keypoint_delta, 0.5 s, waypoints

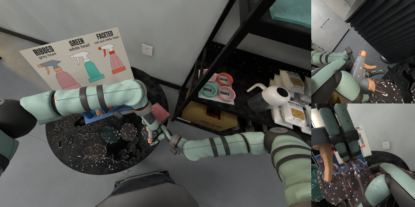R 30 569 113, -87 49 -8, -9 0 100, 81, tips 13 -15 101, 17 94 102, 3 94 103. L 25 485 116, 0 100 1, -76 -1 65, 26, tips 11 -18 104, 19 -56 105, 4 -58 105. Base. Head -12 34. Camera 636, 9 90 44, 99 -10 0

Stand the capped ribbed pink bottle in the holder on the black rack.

R492499455470503591553502581t500500500i500500500 L501501500504500457492500541t504473491i499518494m501512496 B500500500
